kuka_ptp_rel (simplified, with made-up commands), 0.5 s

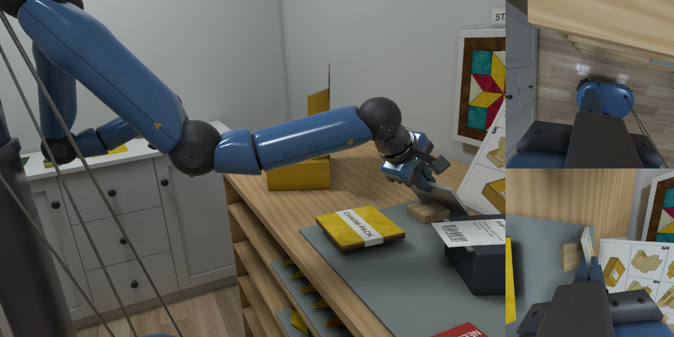R joints 19 31 69 25 -66 -128, 733 -349 86, 64 19 -74, 71 20 67, 8. L joints 3 -19 127 1 -98 -2, 346 225 13, 17 0 -99, 0 -100 0, 0. Torso joints 700. Base. Camera 186 -951 419, 27 90 -33, 94 -32 -10

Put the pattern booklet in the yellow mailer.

R: PTP_REL {A1 -0.14, A2 2.11, A3 8.18, A4 -1.59, A5 -9.31, A6 4.63}
R: GRIP(0.1)
